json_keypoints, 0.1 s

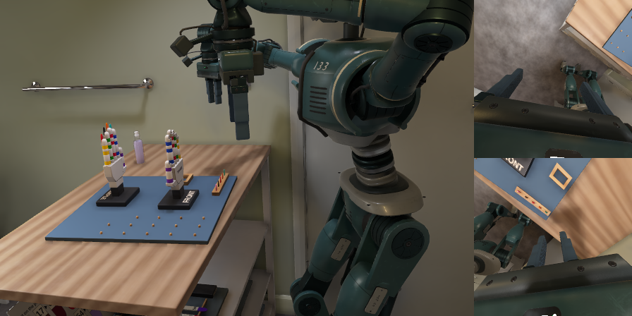R 369 -332 278, 0 0 -100, 58 -82 0, 27. L 352 386 373, 0 0 -100, 0 -100 0, 110. Base. Camera 409 1105 552, -7 -95 -32, -99 9 -7
{"right": {"points": [368.2, -332.1, 397.7, 355.0, -312.6, 277.8, 382.1, -350.7, 277.7]}, "left": {"points": [352.2, 385.9, 493.0, 352.3, 321.0, 372.9, 352.2, 451.0, 373.0]}, "base": [0.0, 0.0, 0.000]}

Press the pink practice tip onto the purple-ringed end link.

{"right": {"points": [368.2, -332.5, 397.5, 354.9, -313.0, 277.6, 382.0, -351.2, 277.5]}, "left": {"points": [352.3, 385.8, 492.9, 352.4, 320.8, 372.9, 352.3, 450.8, 372.9]}, "base": [0.1, 0.0, 0.001]}
